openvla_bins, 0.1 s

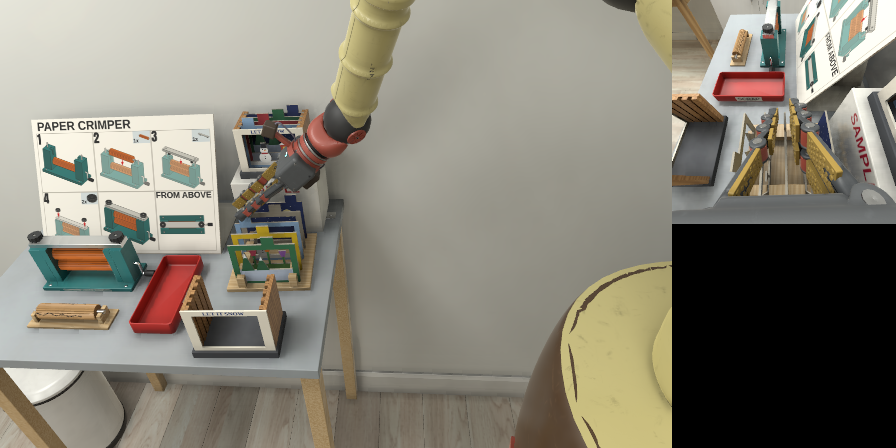R -177 -31 990, -71 53 46, 4 -62 78, 16. Base. Camera 719, -8 -78 -62

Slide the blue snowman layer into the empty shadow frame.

128 132 130 127 128 128 0 128 128 128
